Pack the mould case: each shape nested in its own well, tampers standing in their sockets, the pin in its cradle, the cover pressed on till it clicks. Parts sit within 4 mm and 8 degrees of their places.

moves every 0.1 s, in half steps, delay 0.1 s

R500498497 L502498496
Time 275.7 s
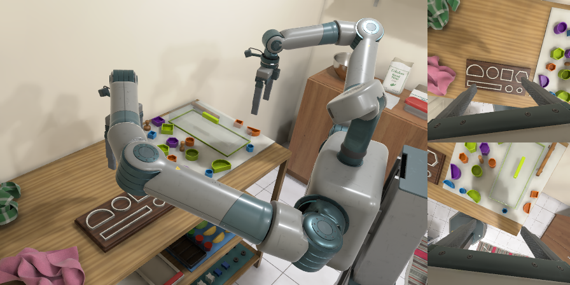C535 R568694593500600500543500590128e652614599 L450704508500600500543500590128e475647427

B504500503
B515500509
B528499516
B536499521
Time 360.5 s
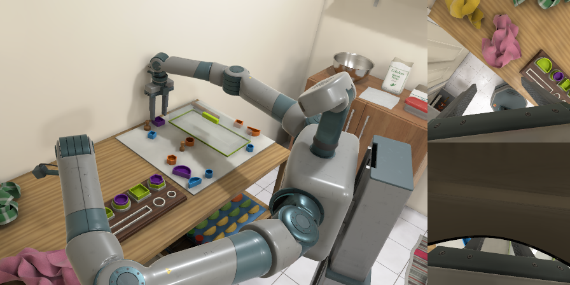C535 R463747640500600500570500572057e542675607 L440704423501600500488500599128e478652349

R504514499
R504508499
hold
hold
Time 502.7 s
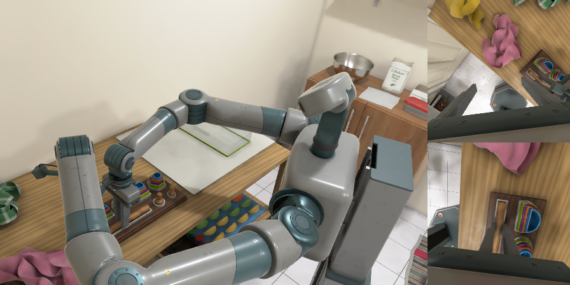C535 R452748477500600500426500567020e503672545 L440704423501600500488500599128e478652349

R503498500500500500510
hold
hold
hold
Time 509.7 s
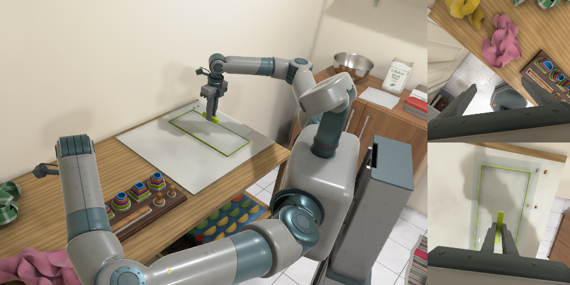C535 R523737632500600500565500576016e608669628 L440704424501600500488500599128e478652349

R495452486500490500500
R483434461500480500500
R469432433500470500500e462474498
R459442410500464500500e446470496
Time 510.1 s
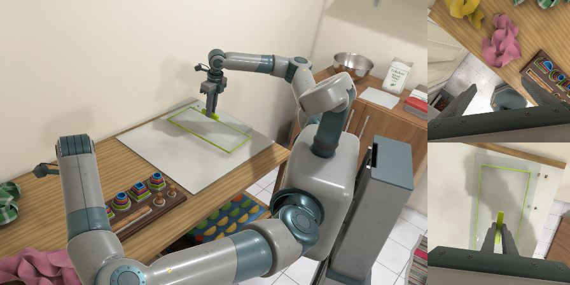C535 R521730628500600500560500580016e607667628 L440704424501600500488500599128e478652349

R450452395500464500500
R448462390500464500500
R448468387500464500500
R448472387500462500500
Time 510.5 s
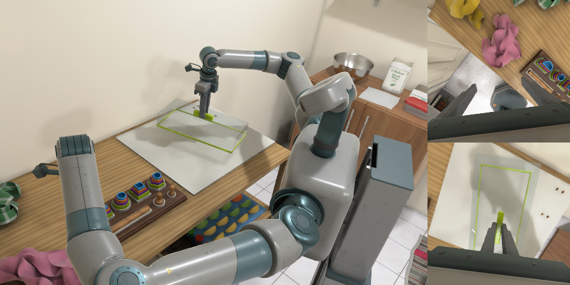C535 R512723611500600500541500591016e597663627 L440704424501600500488500599128e478652349

R448476387499462501500e413476481
R446478385499462501500e409476476
R446480385499464501500e409478474
R448482384500464500500e403478468
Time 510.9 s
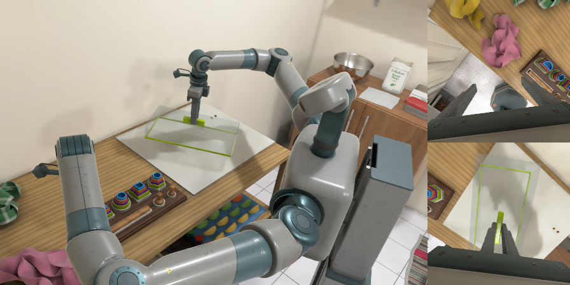C535 R503719592500600500520500598016e583659625 L440704424501600500488500599128e478652349

R448484384500464500500
R448486387500464500500
R448486387499464501500
R448488387499462501500
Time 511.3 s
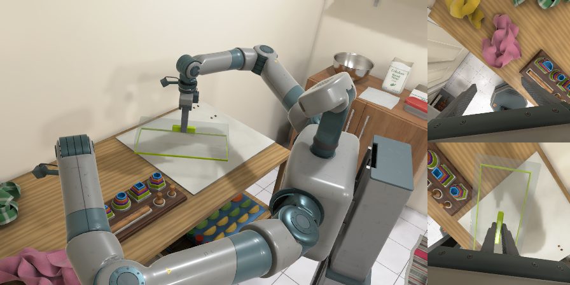C535 R493717573500600501498499600016e567655619 L440704423501600500488500599128e478652349

R446488385499462501500e401486442
R446488385500462500500e401484437
R446488385500464500500e404484431
R446490385499464501500e406490427
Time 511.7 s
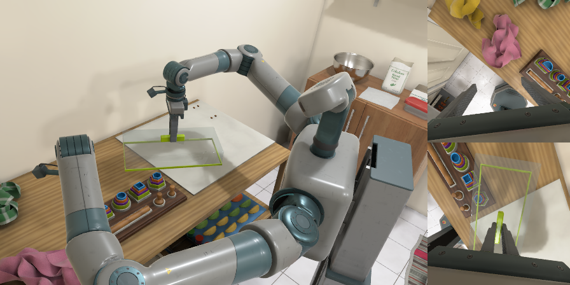C535 R484716553500600500476500597016e550653610 L440704423501600500488500599128e478652349

R448490387499464501500
R448490387499464501500
R448492387500464503500
R448496387500464503500
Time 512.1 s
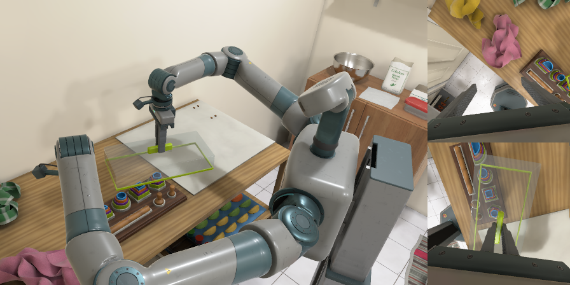C535 R474715534501600500455500590016e535651597 L440704423501600500488500599128e478652349

R448496387500464503500e423500405
R448498387500464500500e426500399
R449502388500464500500e431502395
R453508398499468501500e440510405
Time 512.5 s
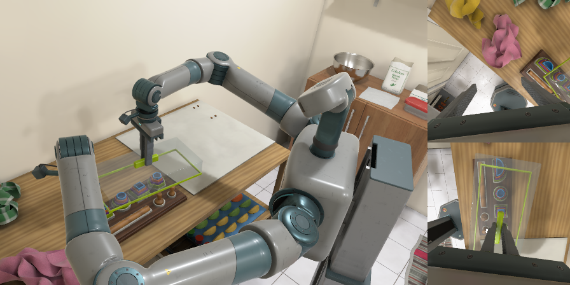C535 R465715514501600500437500578016e521651581 L440704423501600500488500599128e478652349

R461518415500476503500e453520421
R475538444500486503500e469530450
R488558470e480538473
R499570490e488542490
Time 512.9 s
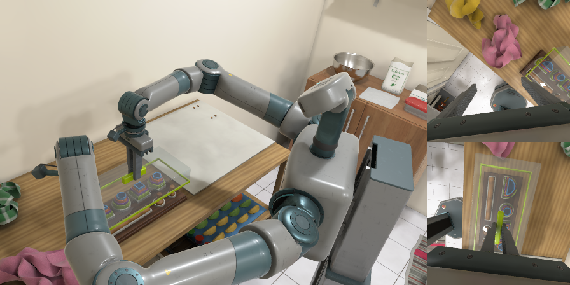C535 R458719500500600501427500568016e512653567 L440704423501600500488500599128e478652349

R501566499e493540498
R504544502
hold
R503502500
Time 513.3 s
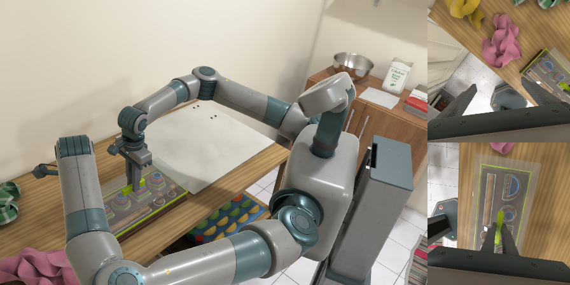C535 R457730500500600500427500568016e511660566 L440704423501600500488500599128e478652349

hold
hold
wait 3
R504496504
hold
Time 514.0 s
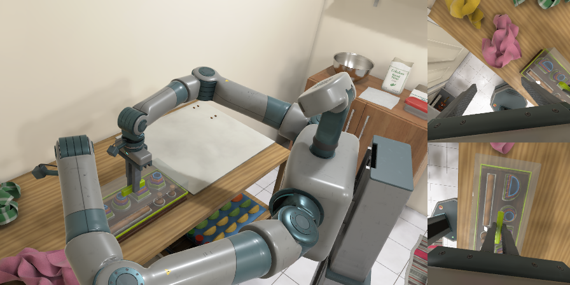C535 R457730500500600500427500568016e511660566 L440704423501600500488500599128e478652349

R504496504
hold
hold
R503498503500498500500
R503502503
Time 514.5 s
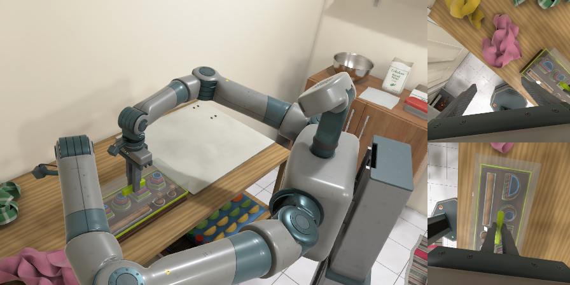C535 R458730500500600500427500568016e511660567 L440704423501600500488500599128e478652349

R503506503
R501508501
R501510501
R501510501
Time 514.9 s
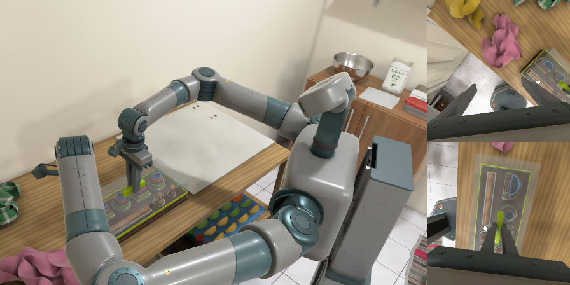C535 R458732500500600500426500568016e511661567 L440704423501600500488500599128e478652349

R503510500
R504508502
R504508502
R504508502
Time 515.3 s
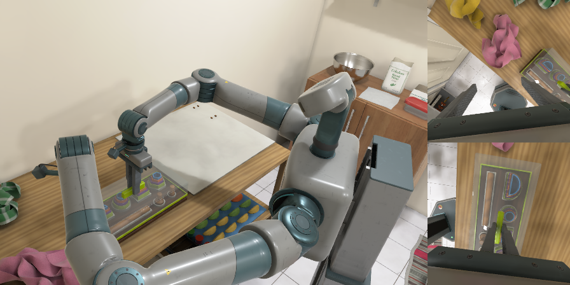C535 R457733500500600500426500568016e511662567 L440704423501600500488500599128e478652349

hold
hold
hold
hold
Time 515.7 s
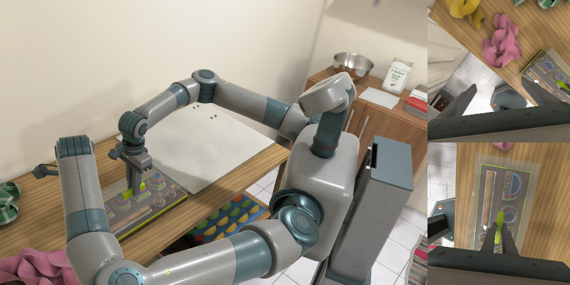C535 R458735500500600500426500568016e511663567 L440704423501600500488500599128e478652349

hold
R503502503
R503506503
R503512503
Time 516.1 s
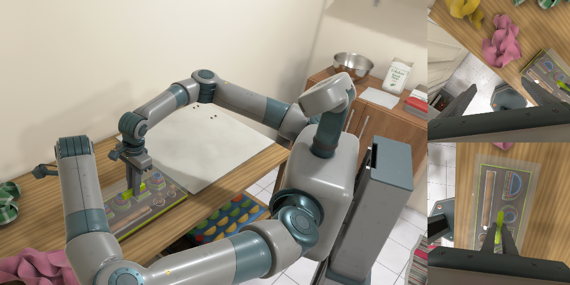C535 R458735500500600500426500568016e511663567 L440704423501600500488500599128e478652349

R503518503
R503522503
R503528503
hold
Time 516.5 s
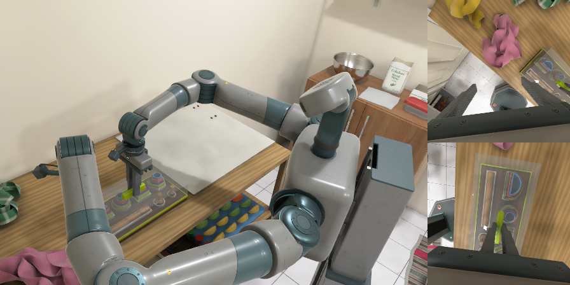C535 R458735500499600500426499568016e511664567 L440704423501600500488500599128e478652349

R503528503
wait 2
R503514503
R503502503
R503496503
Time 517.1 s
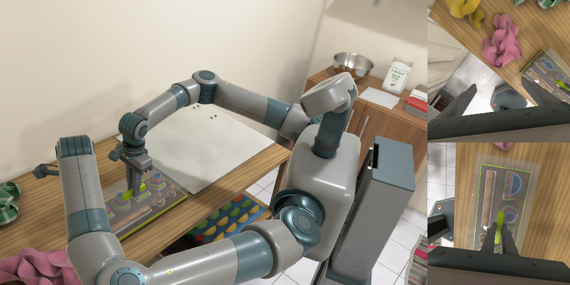C535 R458735500500600500426500568016e511664567 L440704423501600500488500599128e478652349

R503492503
R503490503
hold
hold
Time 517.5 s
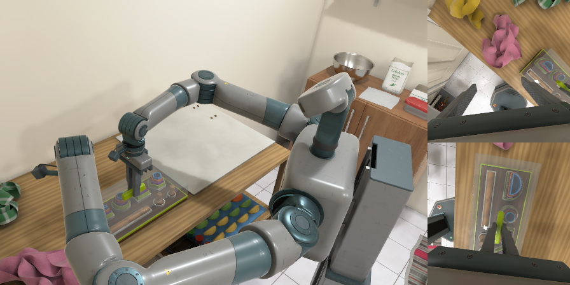C535 R458735500500600500426500568016e511664567 L440704423501600500488500599128e478652349

R503494503
R503498503500500500524
hold
hold
hold
